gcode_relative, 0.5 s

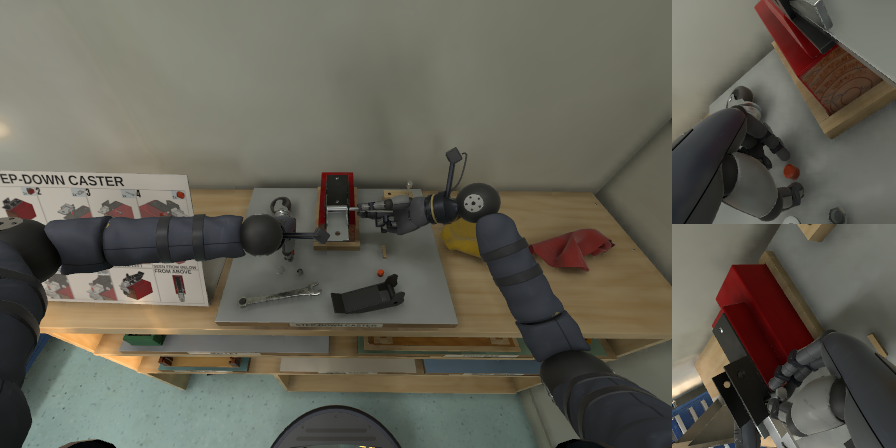R 542 -62 165, 0 100 -1, 50 -1 -87, 6, tips 15 35 124, 23 56 125, 6 55 126, -10 43 56, -22 41 51. L 518 112 41, 0 0 -100, -100 1 0, 15, tips 15 -26 124, 15 -67 126, 6 -44 74, -10 -40 66, -21 -39 59. Base. Head 0 50. Camera 127 0 606, 64 0 -77, 0 -100 0

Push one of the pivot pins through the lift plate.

T1 G91 G1 X-0.1 Y17.0 Z0.1 A0.0 B0.0 C0.0 S0.0
T2 G91 G1 X0.0 Y0.0 Z0.0 A0.0 B0.0 C0.0 S14.4
